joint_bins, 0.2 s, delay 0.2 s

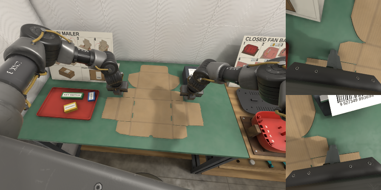R joints 82 6 -125 63 -46 -4 -37, 642 -117 16, 26 4 -97, 16 -99 0, 0. L joints 83 29 -122 85 -48 -17 -24, 580 273 14, 25 4 -97, 16 -99 0, 0. Torso joints 856. Base. Head 14 54. Camera 118 19 693, 57 14 -81, 24 -97 0

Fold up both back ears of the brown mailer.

128 128 128 128 128 128 128 12 128 128 128 128 128 128 128 1 128 128 128 128 128 128
